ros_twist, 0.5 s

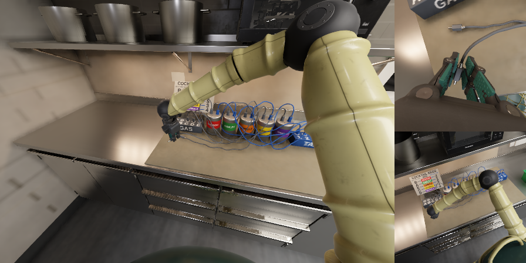R 712 219 128, 37 6 -93, -57 -77 -28, 18. Base. Camera 137 12 603, 80 10 -60, 13 -99 0

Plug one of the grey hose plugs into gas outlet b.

twist: {linear: {x: 0.050, y: 0.014, z: 0.025}, angular: {x: 0.01, y: -0.34, z: 0.62}}
gripper: {position: 0.000}
cmd_vel: {linear: {x: 0.000, y: 0.000}, angular: {z: 0.000}}
